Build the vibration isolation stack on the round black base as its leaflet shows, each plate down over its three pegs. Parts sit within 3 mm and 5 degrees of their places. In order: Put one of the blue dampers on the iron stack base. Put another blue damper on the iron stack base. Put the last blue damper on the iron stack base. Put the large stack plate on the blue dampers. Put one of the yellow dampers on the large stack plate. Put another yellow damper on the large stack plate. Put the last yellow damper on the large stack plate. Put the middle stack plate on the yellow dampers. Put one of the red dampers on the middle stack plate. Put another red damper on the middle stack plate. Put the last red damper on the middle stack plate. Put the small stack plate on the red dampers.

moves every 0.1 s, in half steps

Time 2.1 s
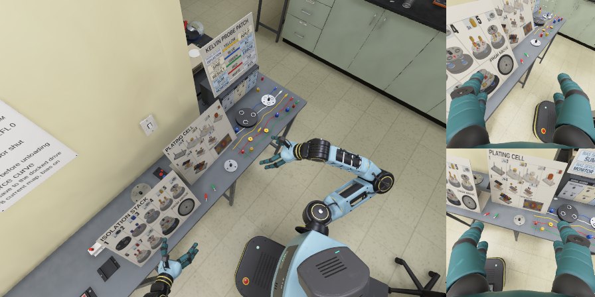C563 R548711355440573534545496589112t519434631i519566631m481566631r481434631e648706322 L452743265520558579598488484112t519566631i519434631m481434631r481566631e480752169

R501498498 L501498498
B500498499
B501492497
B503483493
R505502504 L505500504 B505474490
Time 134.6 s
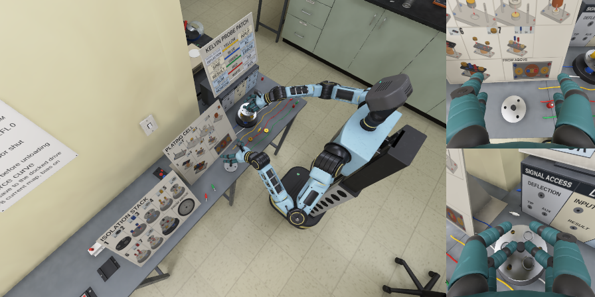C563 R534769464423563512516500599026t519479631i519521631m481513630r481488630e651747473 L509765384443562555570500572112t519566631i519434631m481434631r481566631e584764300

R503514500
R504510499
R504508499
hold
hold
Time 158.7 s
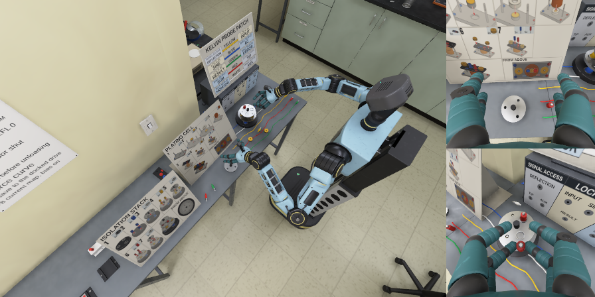C563 R548764466425566503503500600026t519479631i519521631m481514629r481487629e662744483 L509765384443562555570500572112t519566631i519434631m481434631r481566631e584764300

R462506501
R466512499
R473516501
R487520501e489500491
R496520501499500501500e496502496
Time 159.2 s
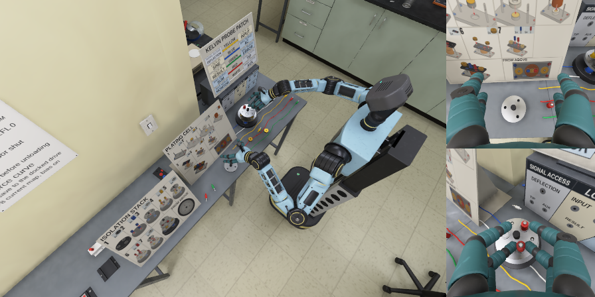C563 R541767466425566503503500600026t519479631i519521631m481514629r481487629e656744479 L509765384443562555570500572112t519566631i519434631m481434631r481566631e584764300

R501518501
R503516500
R503512500
R503510500
hold
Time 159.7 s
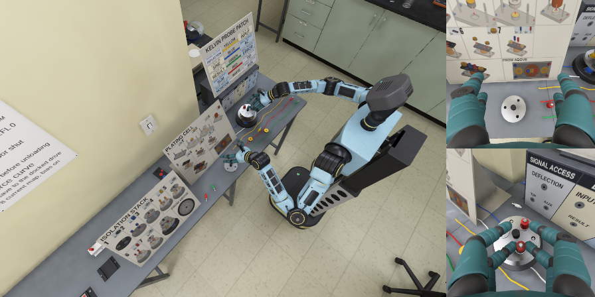C563 R540771466425566502503500600026t519479631i519521631m481514629r481487629e657745479 L509765384443562555570500572112t519566631i519434631m481434631r481566631e584764300

hold
hold
hold
Rm500508500r500493499
Rm500506499r500494498
Rm500506498
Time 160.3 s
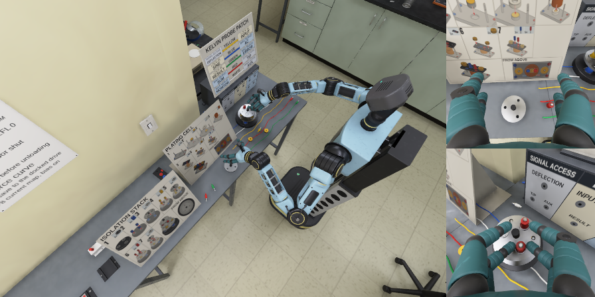C563 R540772466425566502503500600026t519479631i519521631m481518629r481483628e657745479 L509765384443562555570500572112t519566631i519434631m481434631r481566631e584764300

Rm500506500r500492500
Rm500503501r500496502
Rm500501503r500498503
Rm500500502r500501502
Rr500501502
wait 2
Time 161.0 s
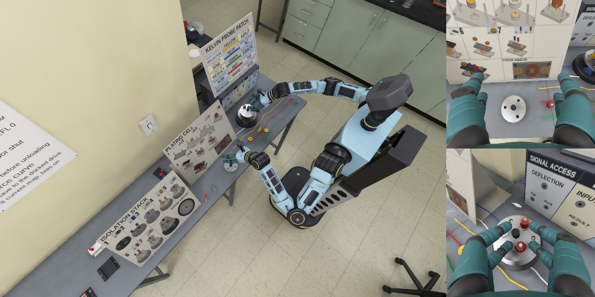C563 R541772466425566502503500600026t519479631i519521631m481522631r481479631e657745479 L509765384443562555570500572112t519566631i519434631m481434631r481566631e584764300

R504482499 L513506510t500488500i500512500m500512500r500488500
R507462499 L522514520499500499500
R527448499 L535524536497498497500t500489500i500511500m500511500r500489500
R552446500500502500500 L546532548497498497500t500489499i500510499m500510499r500490499
R585460499500504500500 L556540558496498496500t500489500i500511500m500511500r500489500
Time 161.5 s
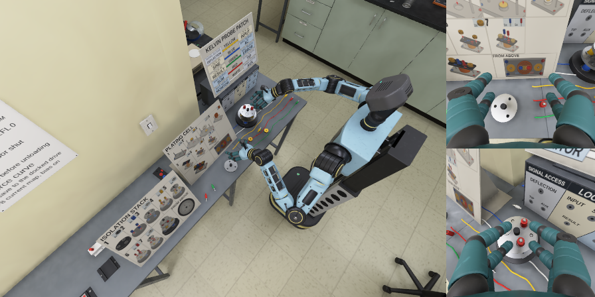C563 R546763466424565503504500600026t519479631i519521631m481522631r481479631e659743481 L515770391444563553569500573085t519550631i519449631m481449631r481551631e584765301

R609478503500508500500e581504541 L561546563496500496500t500489500i500511500m500511500r500489500
R621492516500514500500e600508540 L557550559494500494500t500488500i500512500m500512500r500488500
R622498532500518500500e607504536 L549550550t500488500i500511500m500511500r500489500
R618498547500520500500e608498529 L533546532499500496500t500488500i500511500m500511500r500489500
R613500560500522500500e611492523 L518540516t500488500i500512500m500512500r500488500
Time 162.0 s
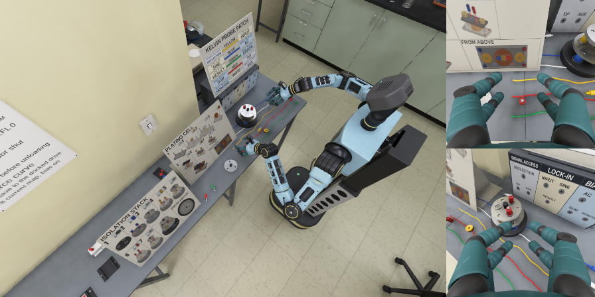C563 R571761472425565512516500599026t519479631i519521631m481522631r481479631e680744489 L525781401445566551568500573051t519532631i519465631m481465631r481535631e583769307

R609500567500524500500e610486516 L507526504t500489500i500512500m500512500r500488500
R606500573500526500500e610480511 L503512500t500495500i500511500m500511500r500489500
R605500574501528501500 Lt500496500i500506500m500506500r500494500
R605500574501528501500 Li500502499m500502499r500498499
R605500574500530500500 Lt500493499i500508498m500508498r500492498
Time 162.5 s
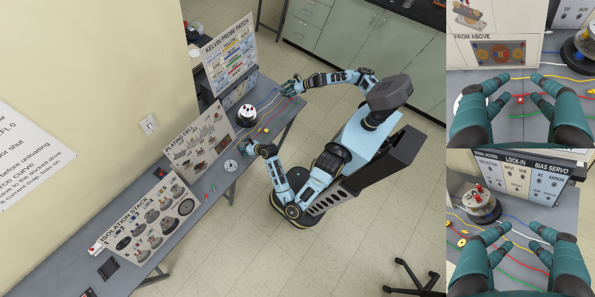C563 R592761487427563526533500594026t519479631i519521631m481522631r481479631e705740491 L525783402446567551569500573031t519523631i519476631m481476631r481525631e585769307

R605498574500530500500 Lt500499500i500502500m500502500r500498500
R605498574500530500500 Lt500501500
R605498574501528501500
R605500574501526501500
R605500574501526501500
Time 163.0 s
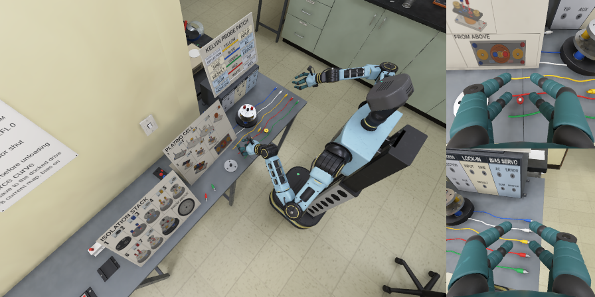C563 R617761505434562542554500584026t519479631i519521631m481521631r481479631e728727486 L525783402446567551569500573028t519523631i519478631m481478631r481522631e585769307

R603498573500526500500
R602498574500524500500
R601498573500522500500e553422449
R598500570501520501500e545434448
R587502561501514501500
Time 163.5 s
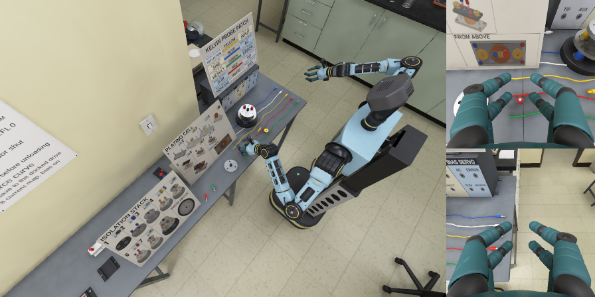C563 R639761522441562553567501574026t519479631i519521631m481521631r481479631e742709475 L525783402446567551569500573029t519523631i519478631m481478631r481522631e584769307

R574506551500510500500
R553514535
R532520519
R515516507501500499500
hold
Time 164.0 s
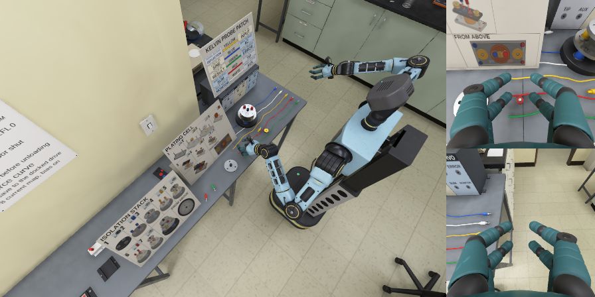C563 R648764528443562554569501572026t519479631i519521631m481521631r481479631e745703470 L525783402446567551569500573029t519523631i519478631m481478631r481522631e584769307

hold
R501498499
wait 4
R500498497
R497498497 L499500496
hold
hold
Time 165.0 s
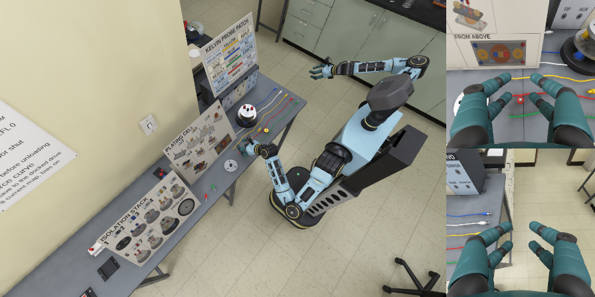C563 R648764528443562554569500572026t519479631i519521631m481521631r481479631e745704471 L525783402446567551569500573029t519523631i519478631m481478631r481522631e585769307

hold
L500512497
L501524499
L501536499
L501540499
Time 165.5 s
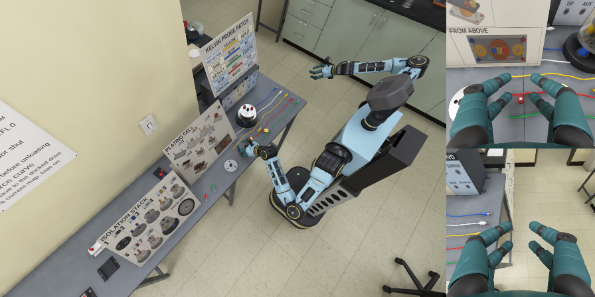C563 R648764528443562554569500572026t519479631i519521631m481521631r481479631e745704471 L525788402446567551569500573029t519523631i519478631m481478631r481522631e586769306

L500538497
L501534496
L500528497
L501520499
L501512499
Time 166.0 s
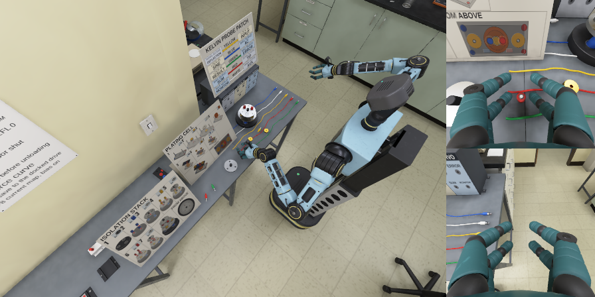C563 R648764528443562554569500572026t519479631i519521631m481521631r481479631e745704471 L525794402446567551569500573029t519523631i519478631m481478631r481522631e588770306

L501506499
hold
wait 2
Lm500509500r500491500
Lm500514496r500486496
Lm500514495r500486495
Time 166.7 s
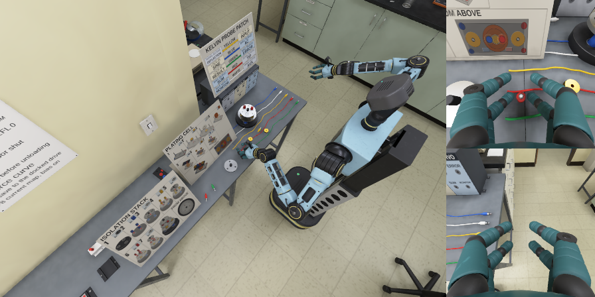C563 R648764528443562554569500572026t519479631i519521631m481521631r481479631e745704471 L525795402446567551569500573029t519523631i519478631m481481631r481519631e589770306

Lm500514495r500486495
Lm500514494r500486494
hold
hold
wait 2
L500486497
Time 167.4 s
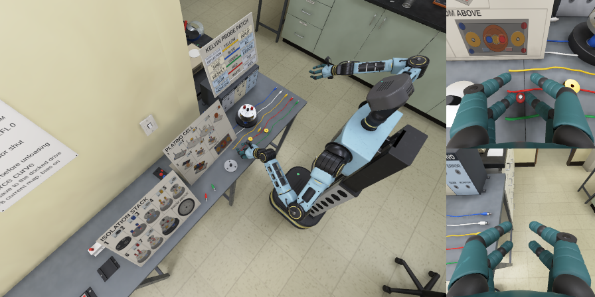C563 R648764528443562554569500572026t519479631i519521631m481521631r481479631e745704471 L525795402446567551569500573029t519523631i519478631m481487630r481514630e589770306

L500472497e493502504
L501452499
L503440503500502500500
L505426517500508500500
L508420534500514500500
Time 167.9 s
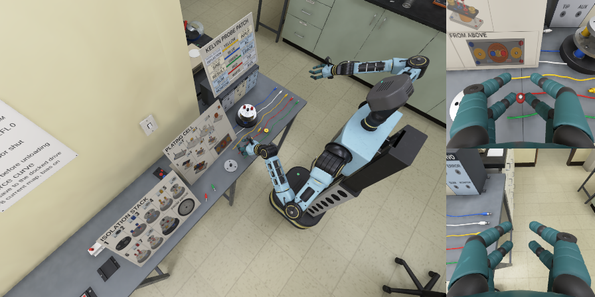C563 R648764528443562554569500572026t519479631i519521631m481521631r481479631e745704471 L526783403447567552570500571029t519523631i519478631m481487630r481514630e585770307

L513422560500520500500
L520430581500526500500e434496567
L524444597500528500500e439500581
L528454604500530500500e446500591
L529458608500532500500e452498594
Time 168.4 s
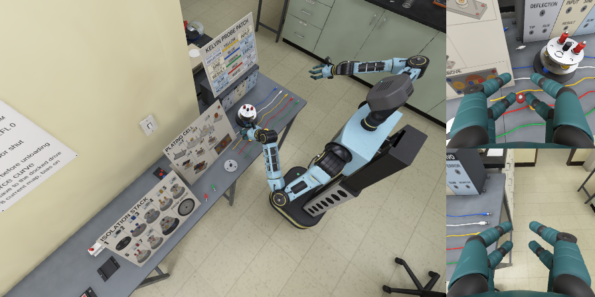C563 R648764528443562554569500572026t519479631i519521631m481521631r481479631e745704471 L530770423458567561582500557029t519523631i519478631m481487630r481514630e571769321

L529460608501532501500e460494597
L528464604503530500500e469492594
L525468598503526500500e476490590
L521476585501520499500e483490580
L520482573503514500500
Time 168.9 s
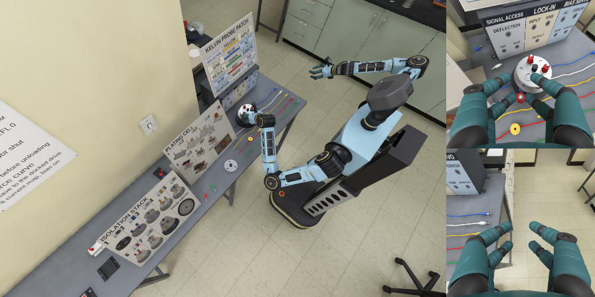C563 R648764528443562554569500572026t519479631i519521631m481521631r481479631e745704471 L535763443470567567591500541029t519523631i519478631m481487630r481514630e564767342

L516498551503508500500
L511508531
L504512513
L503506503500502500500
hold
